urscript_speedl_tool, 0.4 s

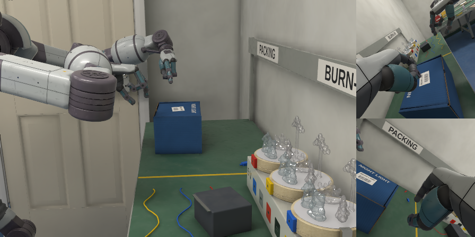R -153 290 1446, 42 91 0, 91 -42 -2, 20, tips 21 30 154, 22 86 155, 9 54 92. L -43 297 1764, 10 95 -30, -28 31 91, 0, tips 44 -96 117, 40 -136 150, 7 -50 81. Base. Camera 538, -1 25 97, 100 2 0

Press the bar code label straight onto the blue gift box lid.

halt
